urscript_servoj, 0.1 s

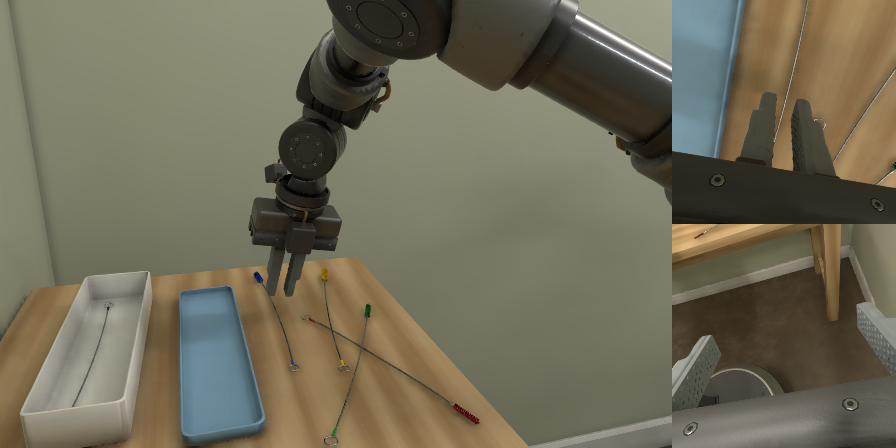R joints 92 34 -56 116 -63 20 -80, 454 -24 232, -2 82 -57, 100 0 -5, 110. L joints -25 124 3 99 -53 11 -63, 466 628 48, 20 19 -96, 3 -98 -19, 14. Torso joints 547. Camera -212 743 349, 92 -26 -30, -28 -96 0
servoj([1.6098, 0.5965, -0.9735, 2.0284, -1.1033, 0.3559, -1.4009]) # right
rq_move(0) # right
servoj([-0.4383, 2.1661, 0.0464, 1.7309, -0.9241, 0.1954, -1.0920]) # left
rq_move(222) # left
set_torso([0.547])

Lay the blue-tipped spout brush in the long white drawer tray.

servoj([1.6094, 0.5967, -0.9733, 2.0280, -1.1029, 0.3570, -1.4015]) # right
servoj([-0.5794, 2.2073, 0.0817, 1.5596, -0.9177, 0.4137, -1.1642]) # left
